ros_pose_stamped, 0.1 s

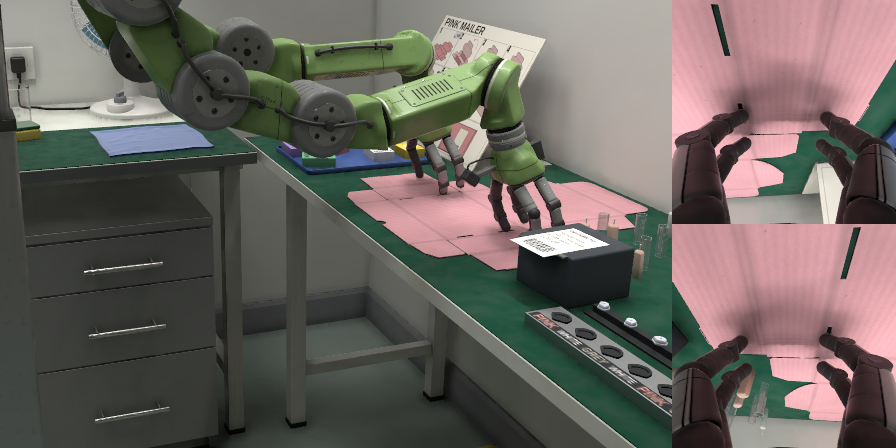R 716 -163 778, 31 -7 -95, 1 100 -6, 79, tips 18 -48 147, 18 47 146, -18 48 147, -18 -48 147. L 717 154 777, 31 7 -95, -1 100 7, 79, tips 18 48 147, 18 -47 146, -18 -48 147, -18 47 147. Base. Camera -136 -1403 1281, 36 87 -32, 93 -38 2
right_pose: {position: {x: 0.7157, y: -0.1631, z: 0.7775}, orientation: {x: 0.002, y: 0.987, z: -0.033, w: 0.158}}
right_gripper: {position: 0.0792}
right_thumb: {thumb_x: 0.0184, thumb_y: -0.0477, thumb_z: 0.1468}
right_index: {index_x: 0.0184, index_y: 0.0475, index_z: 0.1465}
right_middle: {middle_x: -0.0184, middle_y: 0.0476, middle_z: 0.1468}
right_ring: {ring_x: -0.0184, ring_y: -0.0476, ring_z: 0.1468}
left_pose: {position: {x: 0.7168, y: 0.1543, z: 0.7774}, orientation: {x: 0.000, y: 0.987, z: 0.034, w: 0.157}}
left_gripper: {position: 0.0791}
left_thumb: {thumb_x: 0.0184, thumb_y: 0.0478, thumb_z: 0.1466}
left_index: {index_x: 0.0184, index_y: -0.0474, index_z: 0.1465}
left_middle: {middle_x: -0.0184, middle_y: -0.0476, middle_z: 0.1467}
left_ring: {ring_x: -0.0184, ring_y: 0.0472, ring_z: 0.1467}
base: {forward: 0.0000, left: 0.0000, turn_left: 0.000}

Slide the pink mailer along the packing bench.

right_pose: {position: {x: 0.6956, y: -0.1634, z: 0.7746}, orientation: {x: 0.001, y: 0.987, z: -0.035, w: 0.157}}
right_gripper: {position: 0.0798}
right_thumb: {thumb_x: 0.0184, thumb_y: -0.0472, thumb_z: 0.1466}
right_index: {index_x: 0.0184, index_y: 0.0480, index_z: 0.1468}
right_middle: {middle_x: -0.0184, middle_y: 0.0480, middle_z: 0.1468}
right_ring: {ring_x: -0.0184, ring_y: -0.0480, ring_z: 0.1468}
left_pose: {position: {x: 0.6967, y: 0.1550, z: 0.7745}, orientation: {x: 0.000, y: 0.987, z: 0.035, w: 0.157}}
left_gripper: {position: 0.0796}
left_thumb: {thumb_x: 0.0184, thumb_y: 0.0479, thumb_z: 0.1466}
left_index: {index_x: 0.0184, index_y: -0.0479, index_z: 0.1467}
left_middle: {middle_x: -0.0184, middle_y: -0.0479, middle_z: 0.1467}
left_ring: {ring_x: -0.0184, ring_y: 0.0476, ring_z: 0.1467}
base: {forward: 0.0000, left: -0.0001, turn_left: 0.000}
